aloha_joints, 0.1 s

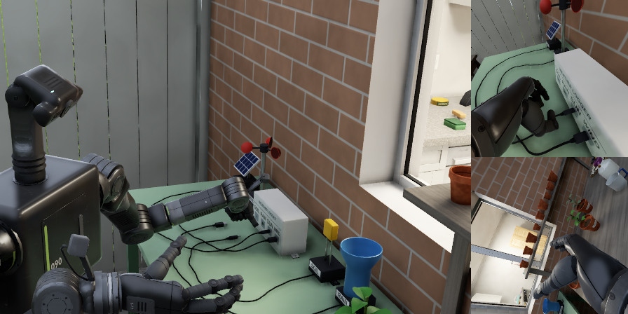R joints 39 48 -2 126 -117 55 -62, 470 -198 494, 37 92 16, 92 -33 -23, 96, tips 15 -12 123, 21 106 124, 4 106 125, -13 107 122, -28 104 102. L joints -12 41 42 94 -1 -90 105, 233 752 78, 36 32 -88, 67 -74 0, 12, tips 17 -27 106, 17 -66 108, 7 -44 73, -10 -42 62, -22 -39 57. Torso joints 361. Base. Camera 789 -973 984, -32 88 -35, 94 35 3
[-0.206, 0.721, 0.740, 1.639, -0.022, -1.576, 1.830, 0.13, 0.017, -0.027, 0.106, 0.017, -0.066, 0.108, 0.007, -0.044, 0.073, -0.010, -0.042, 0.062, -0.022, -0.039, 0.057, 0.680, 0.839, -0.034, 2.201, -2.034, 0.959, -1.074, 1.00, 0.015, -0.012, 0.123, 0.021, 0.106, 0.124, 0.004, 0.106, 0.125, -0.013, 0.107, 0.122, -0.028, 0.104, 0.102, 0.361, 0.000, 0.000, 0.000]

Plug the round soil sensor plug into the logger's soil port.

[-0.372, 0.568, 0.864, 1.827, -0.067, -1.476, 1.905, 0.13, 0.017, -0.028, 0.106, 0.017, -0.066, 0.108, 0.007, -0.044, 0.074, -0.010, -0.042, 0.064, -0.022, -0.040, 0.058, 0.679, 0.839, -0.034, 2.201, -2.035, 0.959, -1.074, 1.00, 0.015, -0.012, 0.123, 0.021, 0.106, 0.124, 0.004, 0.106, 0.125, -0.013, 0.107, 0.122, -0.028, 0.104, 0.102, 0.361, 0.000, 0.000, 0.000]
